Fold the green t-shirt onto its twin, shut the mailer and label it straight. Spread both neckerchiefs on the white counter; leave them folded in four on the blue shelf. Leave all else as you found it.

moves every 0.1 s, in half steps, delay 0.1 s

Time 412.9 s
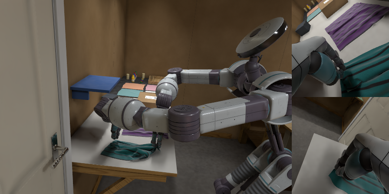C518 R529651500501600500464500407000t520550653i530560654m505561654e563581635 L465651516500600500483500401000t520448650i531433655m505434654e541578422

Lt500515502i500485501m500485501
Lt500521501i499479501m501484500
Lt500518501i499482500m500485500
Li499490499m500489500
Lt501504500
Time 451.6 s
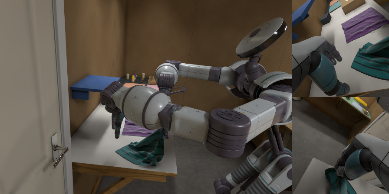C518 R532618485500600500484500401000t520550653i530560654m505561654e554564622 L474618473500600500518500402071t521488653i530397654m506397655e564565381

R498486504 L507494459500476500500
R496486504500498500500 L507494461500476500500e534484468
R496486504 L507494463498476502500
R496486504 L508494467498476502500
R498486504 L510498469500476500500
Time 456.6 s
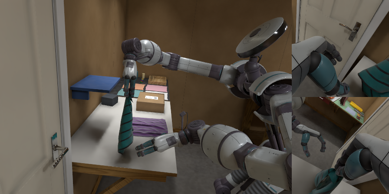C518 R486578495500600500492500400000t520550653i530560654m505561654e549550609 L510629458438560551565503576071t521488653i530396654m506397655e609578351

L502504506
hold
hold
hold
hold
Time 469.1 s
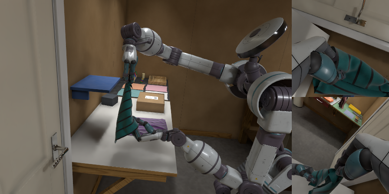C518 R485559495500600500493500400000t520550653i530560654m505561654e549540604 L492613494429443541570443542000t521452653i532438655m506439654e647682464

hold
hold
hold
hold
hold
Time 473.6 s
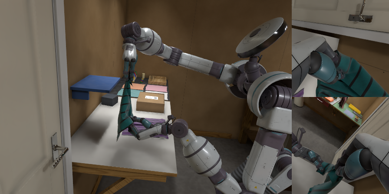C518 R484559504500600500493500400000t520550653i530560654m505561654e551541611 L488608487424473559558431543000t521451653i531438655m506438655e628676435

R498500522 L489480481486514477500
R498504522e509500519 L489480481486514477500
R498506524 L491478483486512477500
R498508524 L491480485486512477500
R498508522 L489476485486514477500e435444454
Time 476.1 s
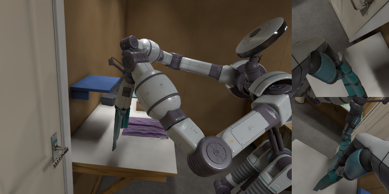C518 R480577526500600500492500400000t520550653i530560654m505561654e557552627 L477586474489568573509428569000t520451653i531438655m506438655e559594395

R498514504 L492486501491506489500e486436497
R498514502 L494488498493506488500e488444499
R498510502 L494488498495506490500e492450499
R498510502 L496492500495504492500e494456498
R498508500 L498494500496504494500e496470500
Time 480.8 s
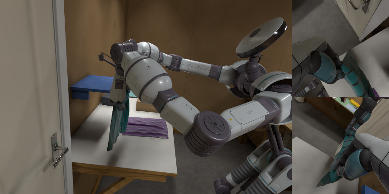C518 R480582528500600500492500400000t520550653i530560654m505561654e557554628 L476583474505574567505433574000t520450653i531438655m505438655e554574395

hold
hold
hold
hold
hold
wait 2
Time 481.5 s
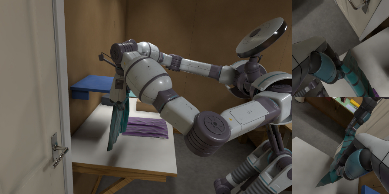C518 R480582528500600500492500400000t520550653i530560654m505561654e557554628 L476583474505574567505433574000t520450653i531438655m505438655e554574395

hold
hold
hold
hold
hold
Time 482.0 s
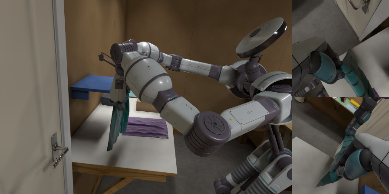C518 R480582528500600500492500400000t520550653i530560654m505561654e557554628 L476583474505574567505433574000t520450653i531438655m505438655e554574395

hold
hold
hold
hold
hold
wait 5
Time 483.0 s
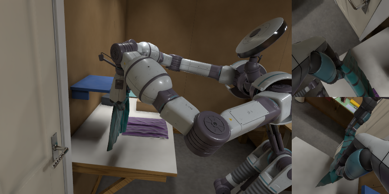C518 R480582528500600500492500400000t520550653i530560654m505561654e557554628 L476583474505574567505433574000t520450653i531438655m505438655e554574395

hold
hold
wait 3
R496500502502500500500 L496502504e500490498
R494500504504500500500 L493504509e500484498
R492500507504500500500 L491506513e498482500
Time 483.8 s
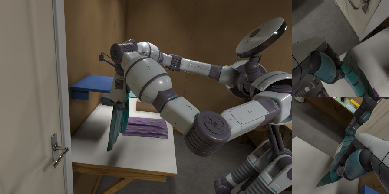C518 R480582528500600500492500400000t520550653i530560654m505561654e557554627 L476583474505574567505433574000t520450653i531438655m505438655e554574395

R493500509506500500500 L491508515e498486502
R491504511508500499500 L491512515e496488504
R491502509508500499500 L489510515e496486504
R491504509508500499500 L489514515e496488504
R491504509510500501500 L489514515e496488504
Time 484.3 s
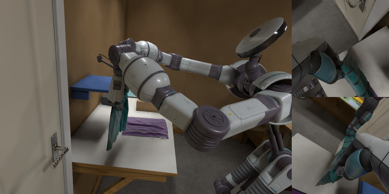C518 R477583530501600506492506400000t520550653i530560654m505561654e556552625 L473585478505574567505433574000t520450653i531438655m505438655e553570396

R491506509512500501500 L491514515e498488502
R493508509512500499500 L493516515500500502500e498490502
R492510507512500499500 L495520510e500494500
R492510507512500499500 L494522506e502492496
R494514504514500499500 L498524502e505496492
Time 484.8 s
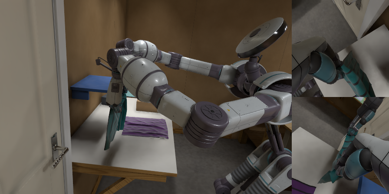C518 R475585533501599515492515401000t520550653i530560654m505561654e555549622 L471590482505574567505433574000t520450653i531438655m505438655e552567397

R496516504516500499500 L502524498e509496487
R496516500516500499500 L510528493e513490481
R498522500516500499500 L513534487e514496477
R500524498518500499500 L517534483
R500522498518500499500 L519532483
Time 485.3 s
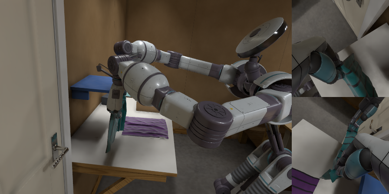C518 R474589534502596528493528404000t520550653i530560654m505561655e553547617 L472597481505574567505433574000t520450653i531439655m505438655e555565393

R500524498512500499500 L521530484498500500500
R504528498506500500500 L521528484496500500500
R512536493 L521526486496500500500
R519538489502500502500 L523526488494500500500
R523542484e503516510 L527528486494500500500
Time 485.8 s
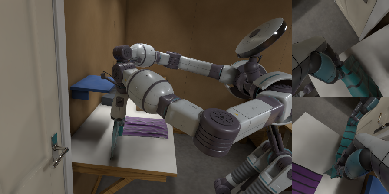C518 R475596533503593537493537407000t520551653i530560654m505562655e551548614 L477605477504576565506434575000t519451653i531439654m505438656e559569388

R523538484e505512512 L527524486494500500500
R525536486e503512510 L529524486494500500500
R527532486e503514510 L529522488494500498500
R529532488e505516514 L529524490494500498500
R531530488e505514514 L531524492494500500500
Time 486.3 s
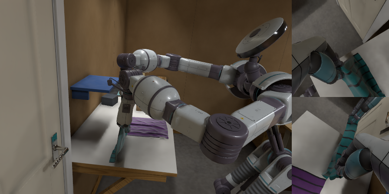C518 R481606529502593538493538408000t520551653i530560654m505562655e552552616 L484612474504579561506438579000t519450653i531439654m505437656e563571383

R533530488e503514510 L531524492494500500500
R533528488e505512512 L530520494494500500500
R535526487e505510512 L530522496
R533526490e505512512 L528524496
R520516495e505508510 L518514497
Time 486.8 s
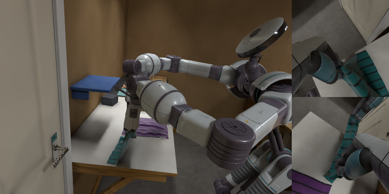C518 R490613526502593538493538408000t520551653i530560654m505562655e553555620 L492618472503582558506442581000t519450653i531440654m505437656e567573379

hold
R500502500
R500502500500500498500
R502502500 L502502500
R514510497 L512510497
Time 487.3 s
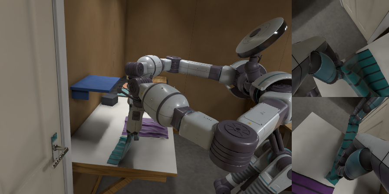C518 R493616525502593538493538408000t520551653i530560654m505562655e553556621 L494620472504582558506442581000t519450653i531440654m505437656e568573378

R528522494 L524520496
R534528494 L530524496
R534526494 L530522496
R534526496 L530524494
R534528496e507508514 L530524496
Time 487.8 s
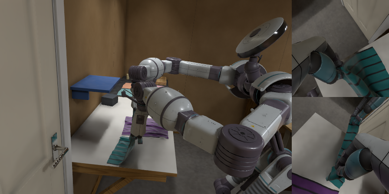C518 R499621524502593538493538408000t520551653i530560654m505562655e554559623 L500624471503582558506442581000t519450653i531440654m505437656e571575375

R536530495e507506514 L530524496
R536528495 L532522496
R536528495 L532524498
R534526496 L530522498
R536526497 L530522496e515502489
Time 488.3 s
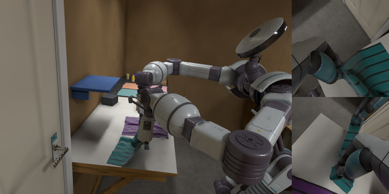C518 R508628523502593538493538408000t520551653i530560654m505562655e556562626 L508631470503582558506442581000t519450653i531440654m505437656e576578371

R536526497 L532522496e515500489
R536526497 L532520498e515502489
R536526497 L532522498e515504489
R536524497 L532520498
R536524497 L532520498
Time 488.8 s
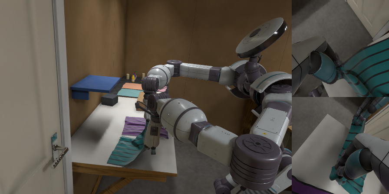C518 R518635522502593538493538408000t520551653i530560654m505562655e558565629 L516636469503582557506442582000t519450653i531440654m505437656e580579368

R534522498 L530518498
R532520500e507504510 L528518498
R532520500e504502506 L526518500
R530518498 L526516500
R528518498 L526516498
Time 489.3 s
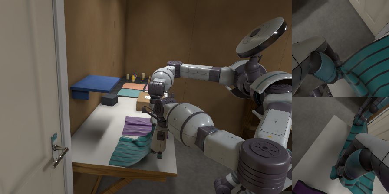C518 R526641521502593538493538408000t520551653i530560654m505562655e559567631 L524641469503582558506442581000t519450653i531440654m505437656e584580365

R526514498 L522512498
R524514500 L520512499
R522514500 L518510501
R520512501 L516510501
R518510501 L516510501
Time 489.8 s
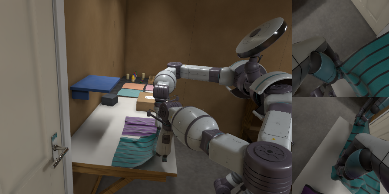C518 R533645521503593538493538408000t520551653i530560654m505562655e560569633 L530645469504582558506442582000t519450653i531440654m505437656e587581363

R516508499 L516508499
R514508499 L514506499
R512508499 L510506499
R510506499 L508506499
hold
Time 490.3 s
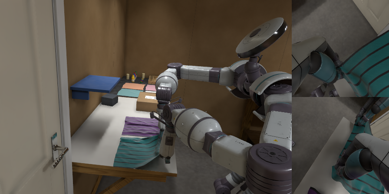C518 R537647521503593538493538408000t520551653i530560654m505562655e561571633 L534647469504582558506442581000t519450653i531440654m505437656e589582362

hold
R500500500
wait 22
L502500500
R504502502498500500500 L504500500498500500500
R506502504496500500500 L506500502
R510504503496500500500 L508502503
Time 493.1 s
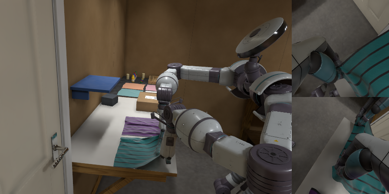C518 R538648521503593537493537407000t520551653i530560654m505562655e561571634 L535647469504582557506443582000t519450653i531440654m505437656e589582362

R512504505496500500500 L510502503498500500500
R516506505494500500500e513502519 L512504501
R519506507492500501500 L514504503498500500500
R519508507490500501500 L516504503498502500500
R517510507490500501500 L514506505496502500500
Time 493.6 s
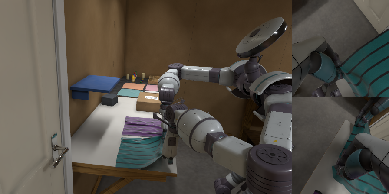C518 R542649522502595532493532406000t520551653i530560654m505562655e564573638 L537648469504583556506444583000t519450653i531440654m505437656e589582362

R510512505490500501500 L512506503
R506512504490500501500 L510508503496500498500
R502510504490500501500 L506508502
R500510504490500501500 L504508502496500500500
R500512504490500501500 L502510502496500500500
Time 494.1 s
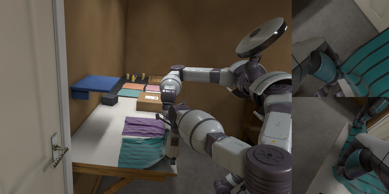C518 R545652523501597524493524403000t520551653i530560654m505562655e570577644 L540650470504584553506446584000t519450653i531440654m505437656e588583363

R500512504490500501500 L502510502496500500500
R500512504490500501500 L500512502496500500500
R500512502490500501500 L500512500496500500500e490498507
R500512502492500501500 L500514500496500500500
R500512502492500501500 L500514500496500500500
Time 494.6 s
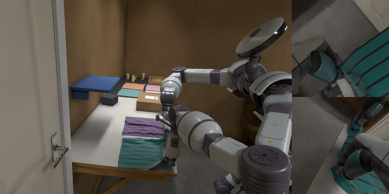C518 R545655523501599515493515401000t520551653i530560654m505562655e574581648 L541653470504586550507449586000t519450653i531440654m505437656e587584364

R500512502490500501500 L500514500496500500500
R500510502490500501500 L498514500496500500500
R498508504492500501500 L498512500496500500500
R498508502494500500500 L500512502
R500508500496500500500 L500508502498500500500
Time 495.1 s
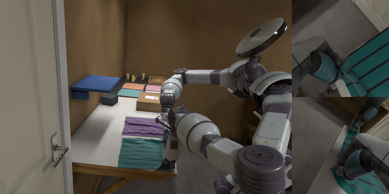C518 R544658524500600508493508401000t520551653i530560654m505562655e578584652 L541656470504588547507452588000t519450653i531440654m505437656e585586366

R500504500496500500500 L500506500
hold
hold
R500502500 L500500500
hold
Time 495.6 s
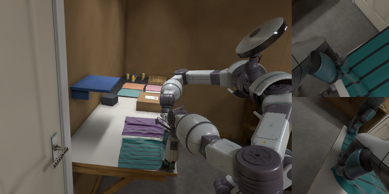C518 R544659524500600505493505400000t520551653i530560654m505562655e579585653 L541658470504588547507453588000t519450653i531440654m505437656e584586366

hold
hold
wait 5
R500506500496500500500
R500510502494500500500
R500512502492500501500
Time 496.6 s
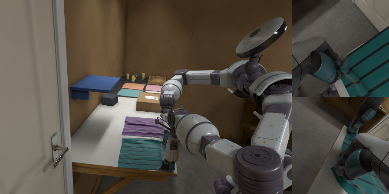C518 R544660523500600503493503400000t520551653i530560654m505562655e580586653 L541658470504588547507453588000t519450653i531440654m505437656e584586366

R500510502
hold
hold
hold
hold
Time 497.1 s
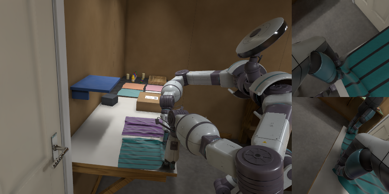C518 R544660524499600500493500400000t520550653i530560654m505561654e582587654 L541658470504588547507453588000t519450653i531440654m505437656e584586366

hold
R500506500
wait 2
R500506502t505526489i499485493m501492496
R500506504t503510495i499500498m501504498
R500506506t501488500i499518501m501516500
R501506508t500479501i497525501m501521501
R501502508t501476502i500518501m500520501
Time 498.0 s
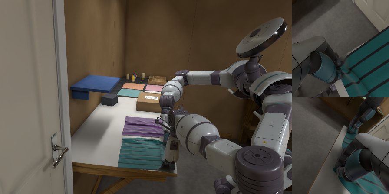C518 R544661524500600500493500400002t521547652i531568654m506571654e582587655 L541658470504588547507453588000t519450653i531440654m505437656e584587366

R501502510500500498500t500482500i499518500m500513500
R501504512t501488500i499512500m500505500
R501504512i498509499
R501502512m500499500
R501504512t500505500i500501500
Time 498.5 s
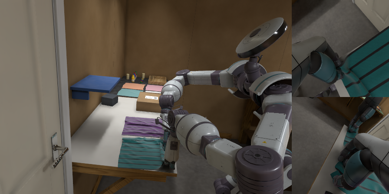C518 R545661527500600500493500400044t522525653i529592654m506587654e584587656 L541658470504588547507453588000t519450653i531440654m505437656e584586366

R501504512t500514498i501493500m500498499
R501504510498498498500t501523496i501487499m500495499
R501502508t502526493i500483497m500493498
R501502508500500500500t501515496i500490498
Rt499483504i500506502m500504501
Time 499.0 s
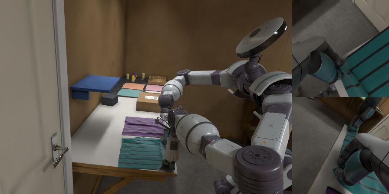C518 R545661530501600499494500400009t523550648i530577652m506581653e586587658 L541658470504588547507453588000t519450653i531440654m505437656e584587366

R500500502
hold
Rt499492501i500505501
Ri500504501
Rt500496501
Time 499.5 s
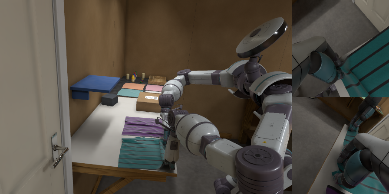C518 R545661530501600500493500400035t521531653i530586654m506586654e587587658 L541658470504588547507453588000t519450653i531440654m505437656e584586366

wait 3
Rt500499500
Ri501501500
Ri501500500
hold
hold
Rt500500499
Ri499499499
hold
Rt500501500
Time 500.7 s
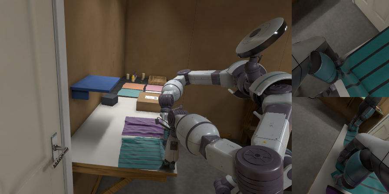C518 R545661530501600500493500400037t521529653i530587654m506586654e587587658 L541658470504588547507453588000t519450653i531440654m505437656e584586366

hold
Rt500501501
hold
Ri500500501
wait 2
R500494500
R500486500
R498476498
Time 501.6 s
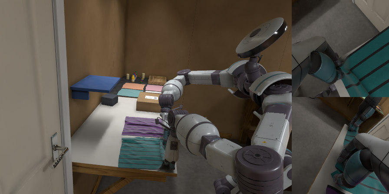C518 R545660530501600500493500400036t521530653i530586655m506586654e587587659 L541658470504588547507453588000t519450653i531440654m505437656e584587366

R496472496
R494472494
R494476494
R496486496
hold
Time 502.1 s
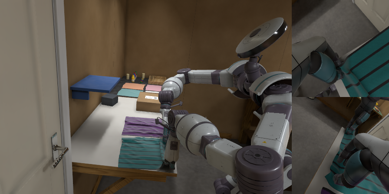C518 R544654529501600500493500400036t521530653i530586655m506586654e586584658 L541658470504588547507453588000t519450653i531440654m505437656e584586366

hold
R488494495t500498500i500501500m500501501
R473488488t500495500i500505500m500505501
R459484481t500492500i500508500m500508500
R450486475t500490500i500510500m500510500e466490472
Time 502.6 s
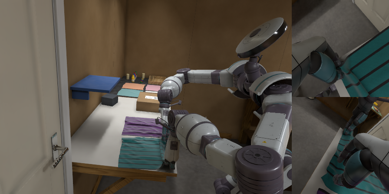C518 R541652528501600500493500400040t521528653i530588655m506588655e584584657 L541658470504588547507453588000t519450653i531440654m505437656e584586366

R444488472t500489500i500510500m500510500
R440490470t500489500i500511500m500510500
R440492470t500489500i500511500m500511500
R440494468t500489500i500511500m500511500
R444496468t500489500i500510500m500511500e465498462
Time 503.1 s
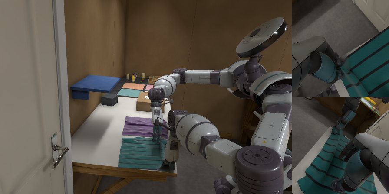C518 R526649521501600500493500400072t521512654i530605655m506604655e574583647 L541658470504588547507453588000t519450653i531440654m505437656e584586367

R448498468t500492500i500507500
R450500467
R449502465
R449504463
R451504463
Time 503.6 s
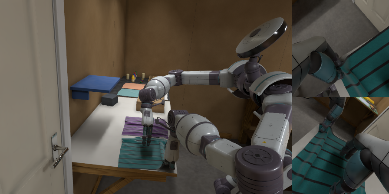C518 R512649512501600500493500400094t521500654i530615655m506615655e565584636 L541658470504588547507453588000t519450653i531440654m505437656e584586367

R451506463e471500454
R453508463
R453508463
R457510465
R460510469
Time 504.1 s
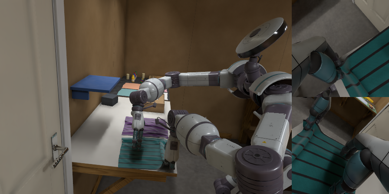C518 R499651503501600500493500400094t521500654i530615655m506615655e557586623 L541658470504588547507453588000t519450653i531440654m505437656e584587367

R464512472
R470512478
R477516484
R481522489e495506482
R487524491
